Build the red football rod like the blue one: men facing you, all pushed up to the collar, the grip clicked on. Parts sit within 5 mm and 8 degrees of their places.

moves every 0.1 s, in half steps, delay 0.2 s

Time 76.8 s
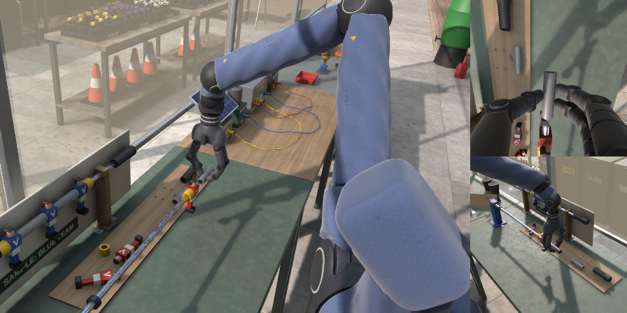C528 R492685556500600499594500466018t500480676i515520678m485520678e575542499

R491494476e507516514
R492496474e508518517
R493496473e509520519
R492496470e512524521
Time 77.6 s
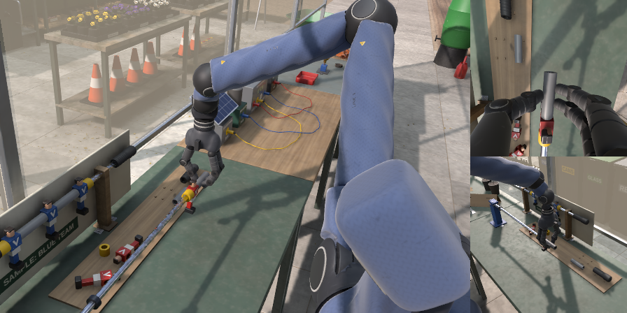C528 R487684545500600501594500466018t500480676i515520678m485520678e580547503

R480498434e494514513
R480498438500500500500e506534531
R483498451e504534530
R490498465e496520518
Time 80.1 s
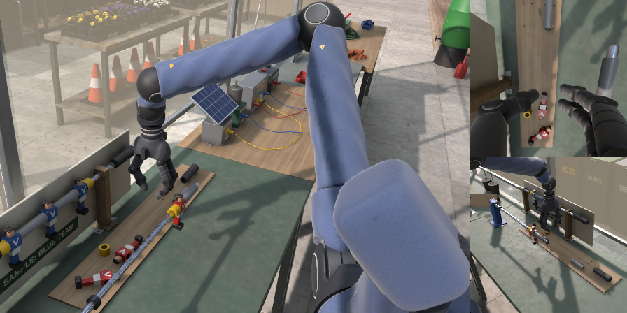C528 R452687527502600501593499463036t500470676i515529678m485529678e553554510

R477562430499510502500
R482552443499508502500
R491536463
R498524481
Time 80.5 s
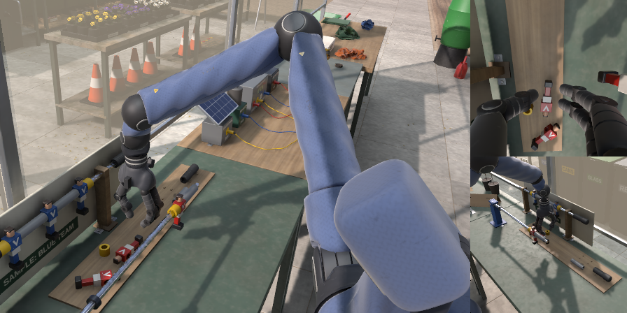C528 R445701513501600501591499458038t500469676i515529678m485529678e541561513

R501512494
R503506497
hold
R503498499
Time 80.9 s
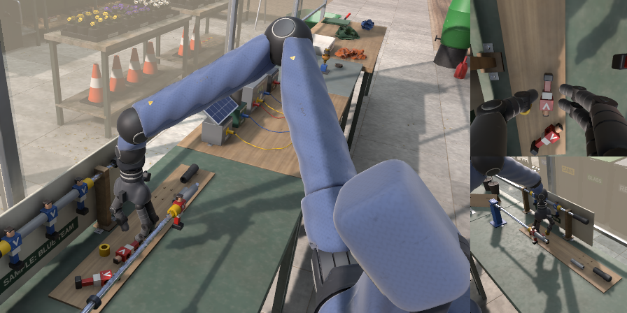C528 R443709507501600500590500455038t500469676i515529678m485529678e537564514

hold
hold
R499510497
R497526497t500504500i500496500m500496500
R497542497i500495500m500495500
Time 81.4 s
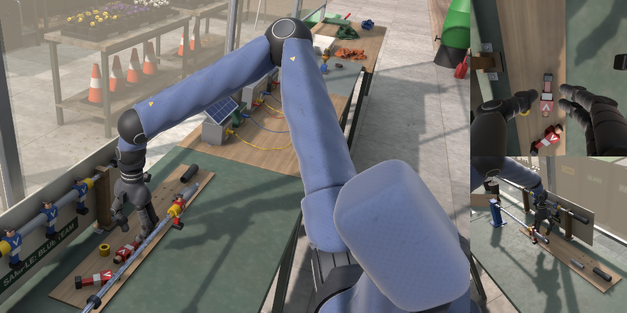C528 R443709507500600500590500456038t500469676i515529678m485529678e538565514

R497550497501500503500t500505500m500495500
R499540497t500504500i500495500m500495500
R503522499t500504500i500495500m500495500
R502506496t500504500i500495500m500495500
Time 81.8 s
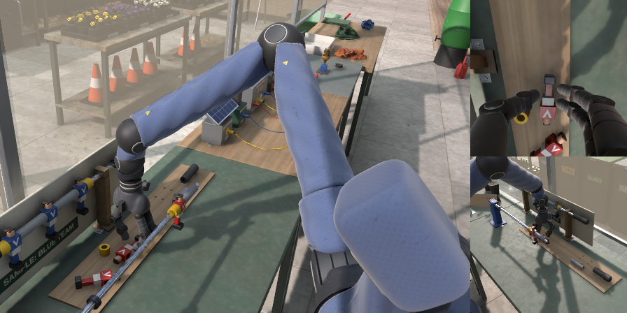C528 R442718507500600500590500455030t500473676i515525678m485525678e533569516

R502500496t500504500i500495500m500501500
Rt500504500i500495500m500502500
Rt500504500i500495500
Rt500499500i500495500
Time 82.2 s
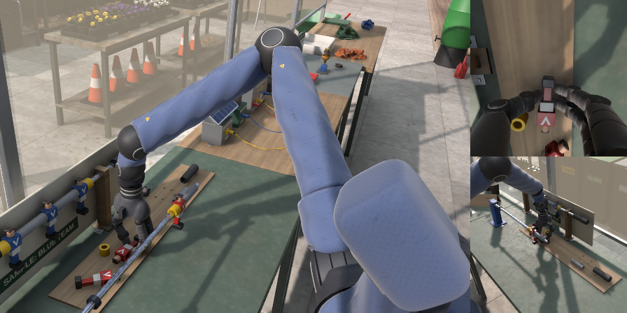C528 R442722507500600500590500455021t500477676i515520678m485521678e533571517

Rt500503499i500498499m500496499
Rt500509496i500494497m500491497
Rt500509497i500496498m500492498
Rt500510497i500495498m500492498
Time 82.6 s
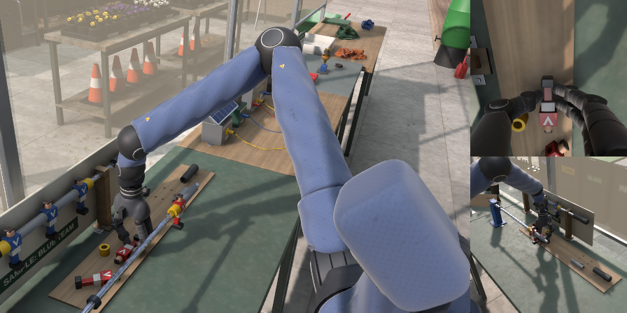C528 R442722507500600500590501455018t500479677i515516678m485523678e533571517

Rt500511496i500493497m500491497
R501494498t500512496i500492497m500490497
R503482499t500513495i500490496m500488496
R504466500
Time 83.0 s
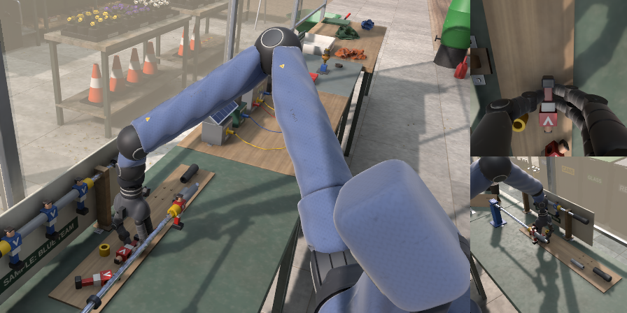C528 R442722507500600500590501455014t500482676i515515677m485521678e533571517

R506438505502506505500
R510418516502514510500t500514494m500487496e561472497
R517414525504520515500i500490496e568450480
R520420533505524518500t500515494i500489496m500486496e562428460
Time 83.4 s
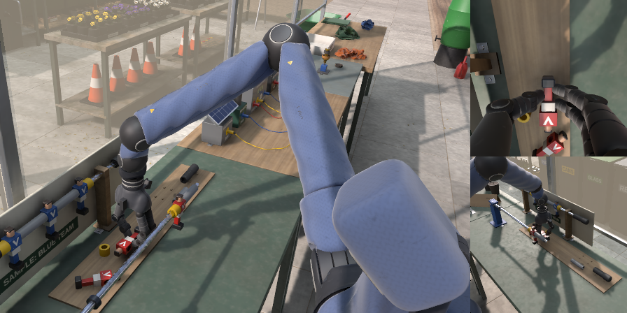C528 R442713508497600501588503453014t500482676i515515677m485521678e537569517

R521420536504528520500t500517493i500487495m500485495e566428456
R520420538503530521500e584456475
R524424539503528521500
R526430538501526522500m500484494
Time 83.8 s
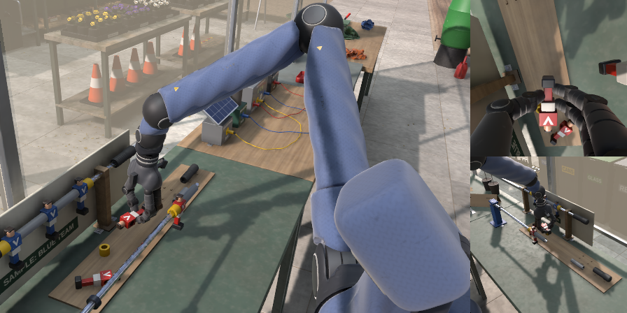C528 R446698515486599505578514440013t500482676i515515677m485521678e553554510

R530436536501526522500
R536444532501526522500
R541452530501524522500e598506492
R548458530498524523500e591488473
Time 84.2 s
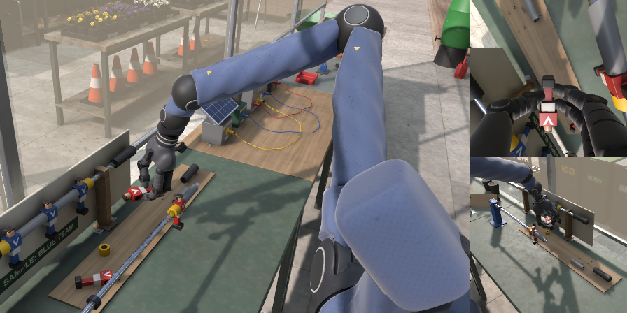C528 R451683524471595510561527425013t500482676i515515677m485521678e576553509

R557464530498524523500e594490468
R561472530498522523500e604512479
R564480529496520524500e609532488
R567488526496520524500e601520476
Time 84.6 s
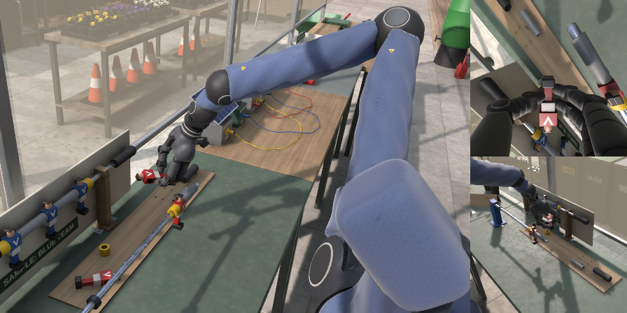C528 R462673532456588517539536415013t500482676i515515677m485521678e597551504

R575494528496520524500e593504459
R583500525495520526500e594506453
R589504527494520528500e587498445
R591508528493520530500e584510450
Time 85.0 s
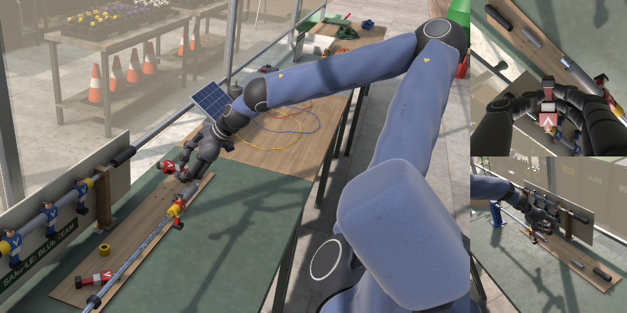C528 R477672539443579521519538409013t500482676i515515677m485521678e619554497

R582512527490518531500e596544469
R570518525490518533500
R554526520488518532500
R539530516489518530500
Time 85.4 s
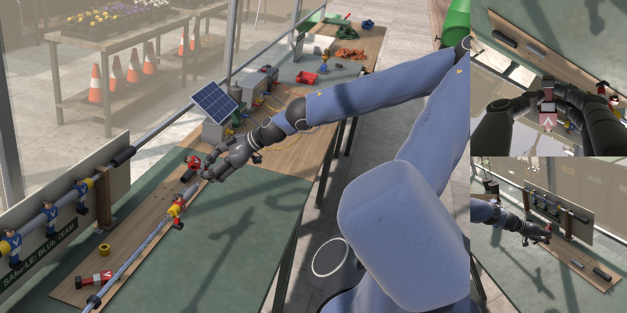C528 R493673544431568525500534406013t500482676i515515677m485521678e639557486

R522534510489516530500
R508538506488516532500
R494544504485514533500
R481550502485512533500
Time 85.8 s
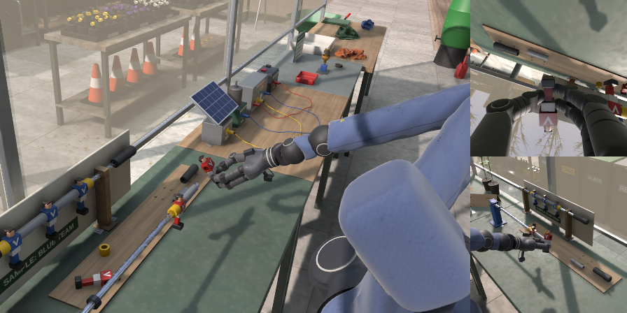C528 R502681549419551530479522405013t500482676i515515677m485521678e657576486

R475552502483512532500
R475550497484510530500
R476542496488508527500
R481530494490506522500
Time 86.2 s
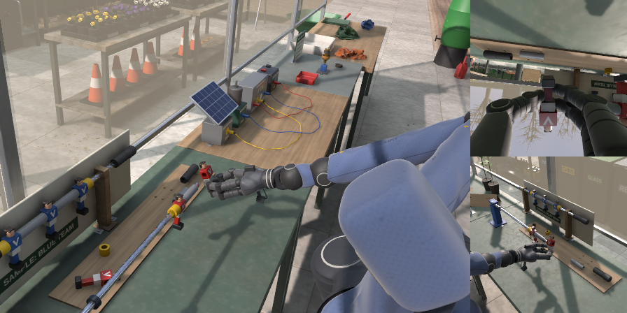C528 R499692550412534532467503406013t500482676i515515677m485521678e664600494

R485516489494504513500
R490506484
R493500486
R496498489498500499500
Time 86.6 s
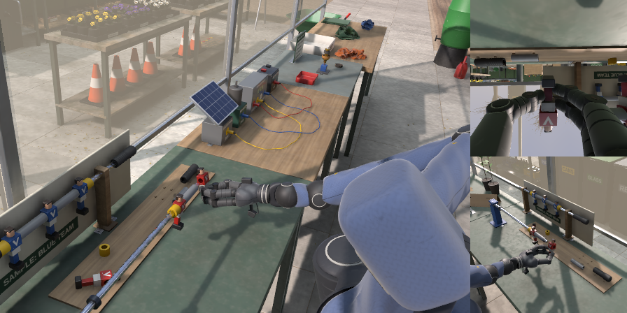C528 R495697549409524534464493407013t500482676i515515677m485521678e664616500

hold
R499498497500500500500
hold
hold
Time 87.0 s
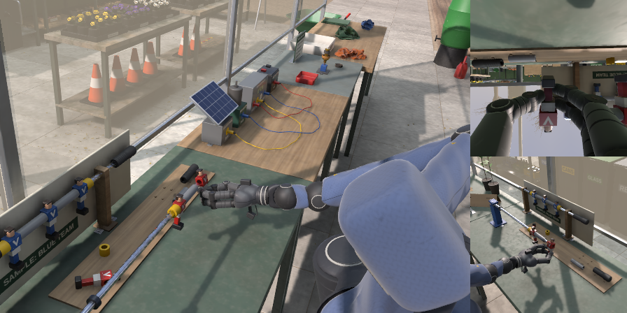C528 R494698547409525534463492407013t500482676i515515677m485521678e664617500

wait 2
R496498498
R495500498
hold
R498498499
hold
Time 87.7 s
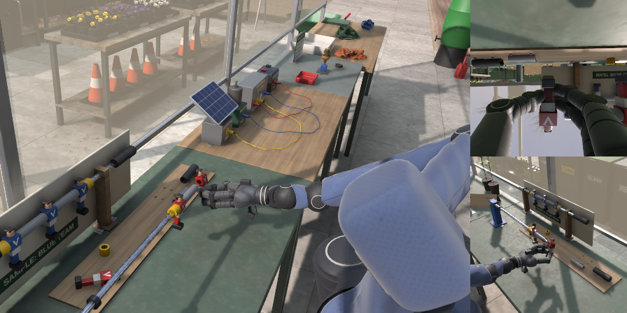C528 R494698547409524534464492407013t500482676i515515677m485521678e664617501

hold
R497496492503498499500i500488496
R496496485504496500500
R495496478503496499500
R493498473
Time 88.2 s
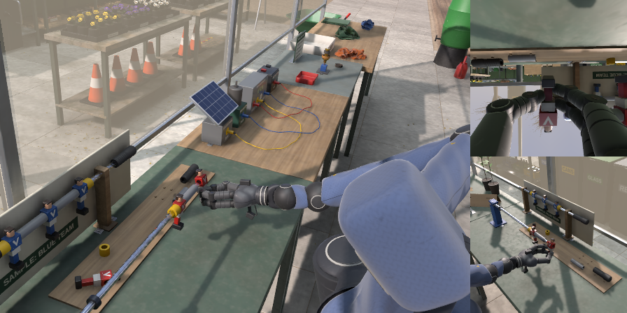C528 R494698547409524533464493407013t500482676i515515677m485521678e663617501

R488498468
R485498465
R483498459
R484498458e494518508
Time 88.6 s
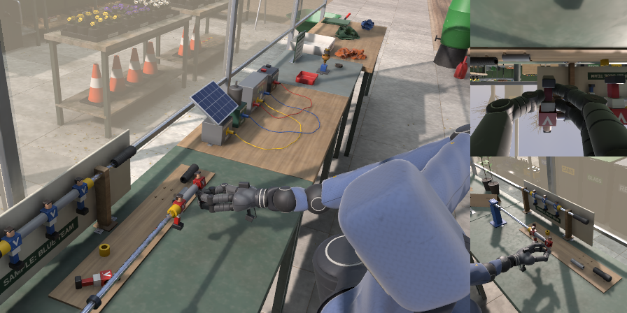C528 R493697542409524532465494406013t500482676i515515678m485521678e663617501

R485498460
R488498468
R492498479
hold
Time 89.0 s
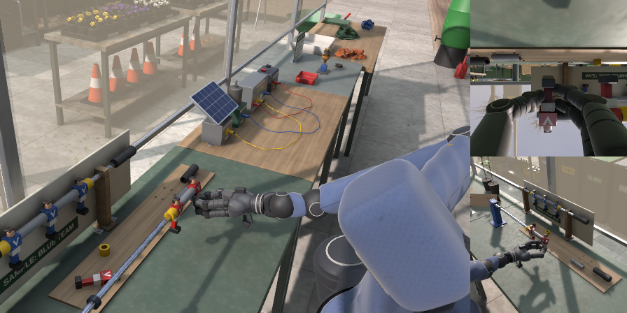C528 R490697534409524532465494406013t500482676i515515678m485521678e663619502

hold
hold
Rt500509497i500494498m500492497
R501498498t500499500i500499500m500499500
Rt500499500i500502500m500501500
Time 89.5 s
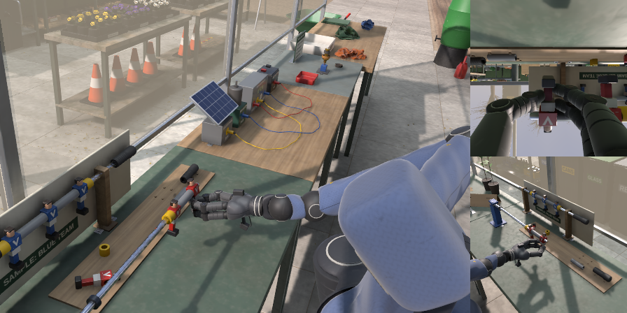C528 R489697531409524532466494406013t500482676i515515678m485521678e662619503

R502498496t500498500i500503500m500503500
R510496493t500497500i500504500m500504500
R521492492503498499500t500492500i500511500m500507500
R528490497506498492500t500488500i500514500m500509500
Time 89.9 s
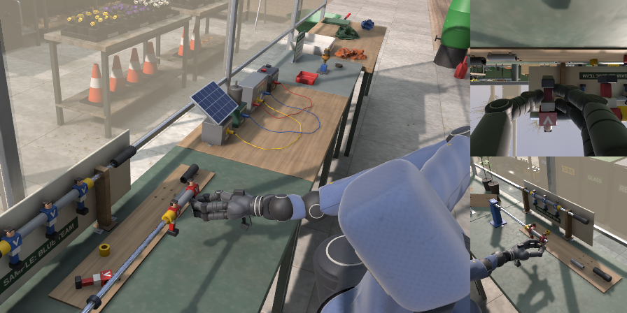C528 R489697531408524532466494406017t500480676i515516678m485522678e662619502

R528490506510496483500m500506500
R518494519514492474500
R508498530519490469500t500501500i500499500m500498500
R502500534519488469500
